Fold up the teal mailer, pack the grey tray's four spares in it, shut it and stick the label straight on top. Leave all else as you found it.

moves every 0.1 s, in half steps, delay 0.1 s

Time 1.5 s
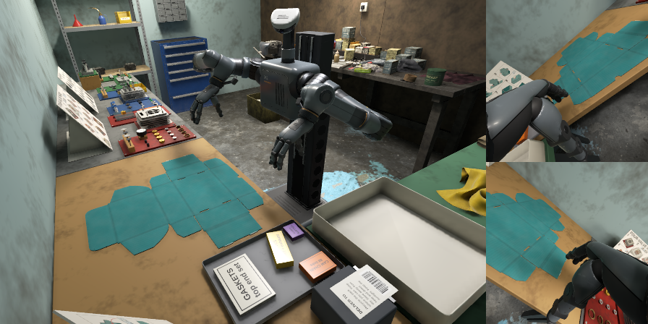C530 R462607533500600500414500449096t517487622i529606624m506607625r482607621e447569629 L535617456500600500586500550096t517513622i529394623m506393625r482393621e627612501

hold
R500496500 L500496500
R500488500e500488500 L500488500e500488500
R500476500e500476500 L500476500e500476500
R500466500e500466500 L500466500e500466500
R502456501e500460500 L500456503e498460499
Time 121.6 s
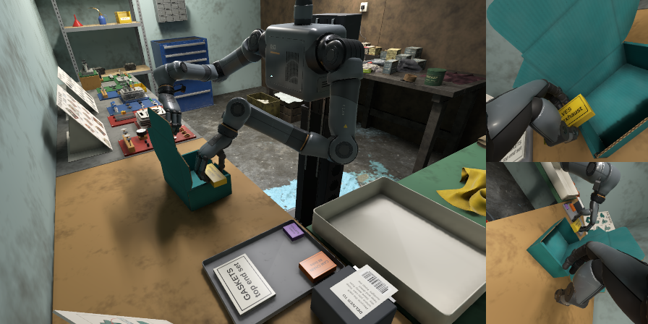C530 R425609509472594481555499417042t517517624i526576625m506576625r485576621e469577611 L471621447500600500587500550040t517481623i526424624m506423624r485423621e576608450

L444500573500494500500
L444500573500494500500
L443498575500494503500e433488516
L443498575500494503500e431478501
L448498569500494500500e433472492
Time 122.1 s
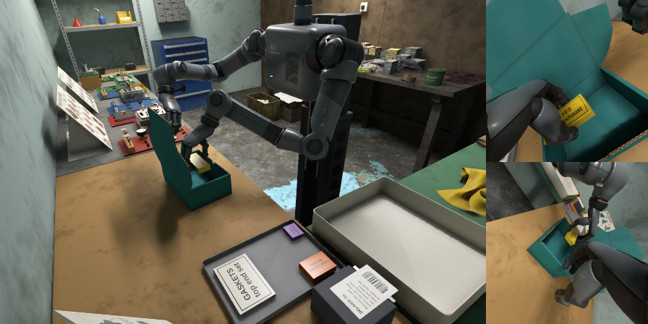C530 R425609509472594480555499417042t517517624i526576625m506576625r485576621e469577611 L456621465500600500584500555040t517481623i526424624m506423624r485423621e557607457

L469500542e456478493
L491500513502498501500e487492497
hold
hold
hold
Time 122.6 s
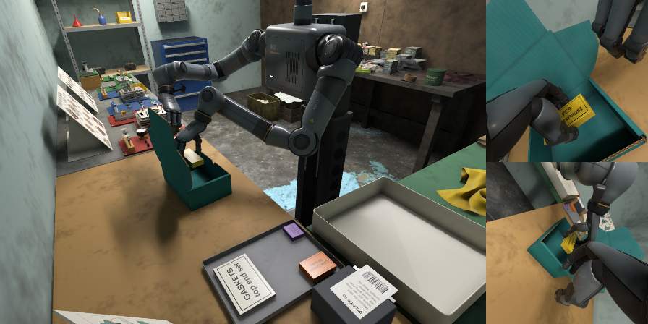C530 R425609509472594480555499417042t517517624i526576625m506576625r485576621e469577611 L449621475500600500582500558040t517481623i526424624m506423624r485423621e548603456

hold
L492532493
L489564488
L495574490
L498568496
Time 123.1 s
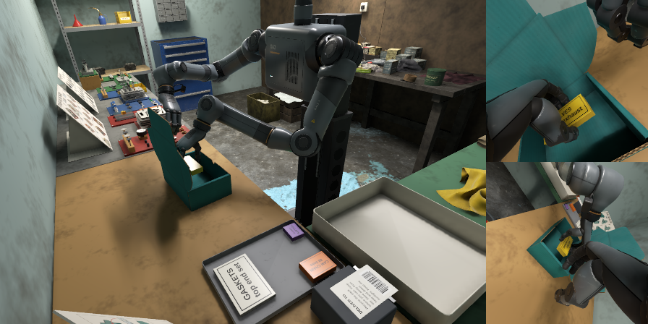C530 R425609509472594480556499417042t517517624i526576625m506576625r485576621e469577611 L448630473500600500582500558040t517481623i526424624m506423624r485423621e550604456

L500562500
L502554501
L502538501
L500526500t501492500i500504500m500502500
L500514500t500497500i500501500m500501500r500501500
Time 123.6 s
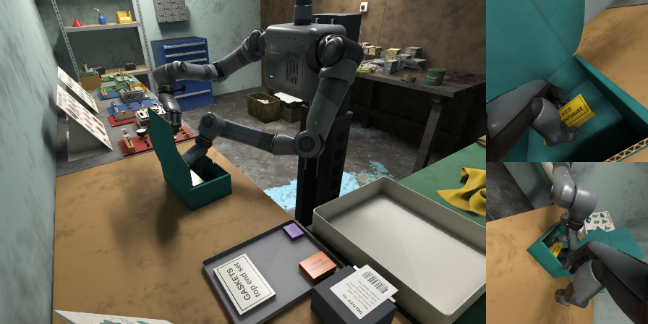C530 R425609509472594480556499417042t517517624i526576625m506576625r485576621e469577611 L448644473500600500582500558040t517481623i526424624m506423624r485423621e553606457

Lt500501500i500499500m500499500r500499500
Li500499500r500498500
Lt500502500i500498500m500498500r500497500
Lt500502500i500498500m500497500r500497500
Lt500507500i501495500m500494500r500495500
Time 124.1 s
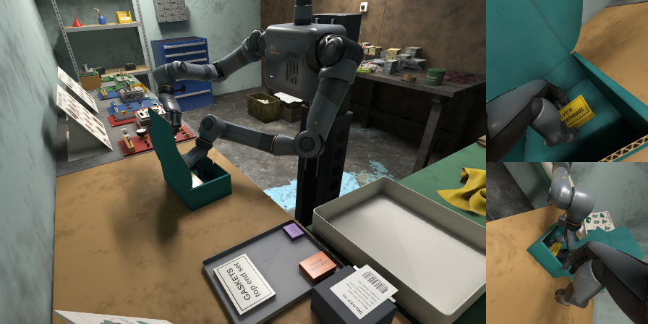C530 R425609509472594480556499417042t517517624i526576625m506576625r485576621e469577611 L448645473500600500582500558045t517483623i526422625m506422625r485421621e553606457

Lt500509500i501493500m500493500r499493500
hold
hold
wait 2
L500498500
Le497496492
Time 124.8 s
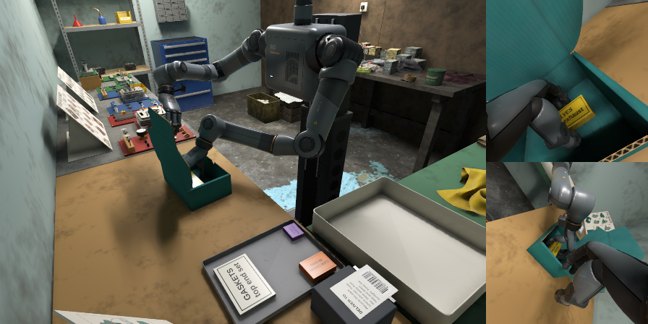C530 R425609509472594480556499417042t517517624i526576625m506576625r485576621e469577611 L448645473500600500582500558061t517492623i527415625m506414625r484414621e553606457

L500498500
hold
hold
L500454500
L500412500
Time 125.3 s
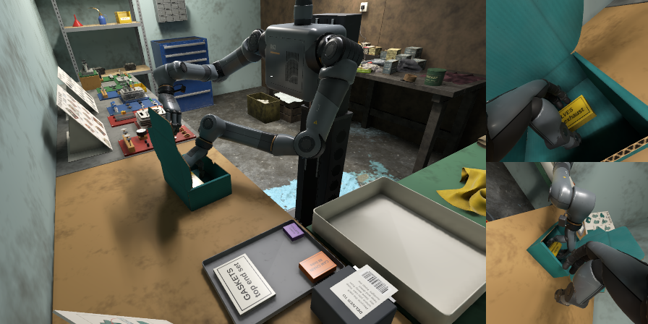C530 R425609509472594480556499417042t517517624i526576625m506576625r485576621e469577611 L448645473500600500582500558061t517492623i527415625m506414625r484414621e553606456

L508398494500504500500
L520408483498508499500t500502500i500498500m500498500r500499500
L543438460500516500500t500504500i500497500m500497500r500497500
L564470442500524500500t500502500i500498500m500499500r500499500e571500445
L576490431500528500500t500505500i500495500m500495500r500495500e592496440
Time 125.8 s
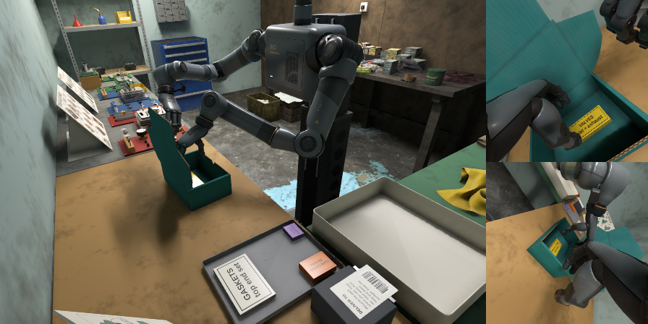C530 R425609509472594480556499417042t517517624i526576625m506576625r485576621e469577611 L451623470499600500584501554063t516493623i527414625m506413625r484413621e554604452

L579496428502528501500t500502500i500498500m500498500r500498500
L577500429502528501500t500506500i501494500m500494500r499494500
L576500431500530500500t500502500i500498500m500498500r500498500
L576500431500530500500t500507500i501494500m500493500r499493500
L576500431502528501500t500502500i500498500m500497500r500498500
